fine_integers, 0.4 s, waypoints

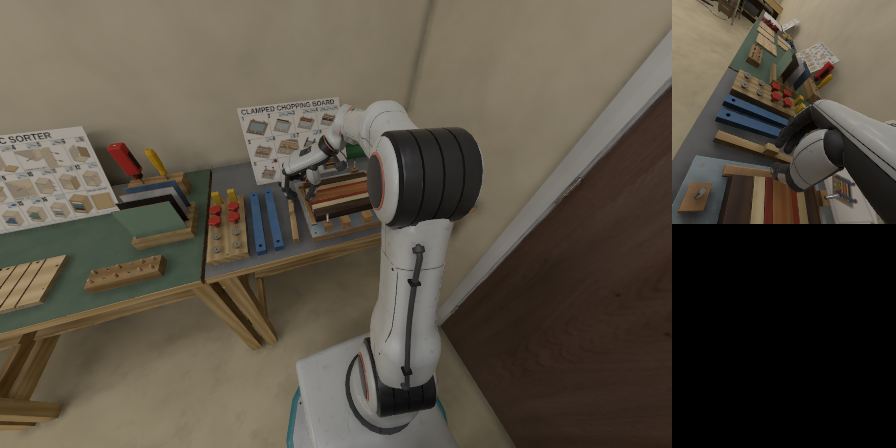R 622 48 98, 8 8 -99, 36 93 10, 28, tips 21 42 176, 34 91 178, 9 91 178, -14 57 94, -30 56 85. Base. Head -19 47. Camera 17 130 595, 65 -22 -73, -33 -94 0
62162,4807,9768,5625,30202,1434,2755,2119,4191,17604,3353,9072,17752,915,9081,17760,-1409,5736,9358,-3034,5555,8471,0,0,0,-3341,8170

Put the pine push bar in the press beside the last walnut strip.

63286,8175,9141,1975,31103,1061,2823,2131,4140,17613,3354,9102,17759,905,9093,17776,-1448,5706,9286,-3016,5537,8484,-74,35,-1,-3337,8170
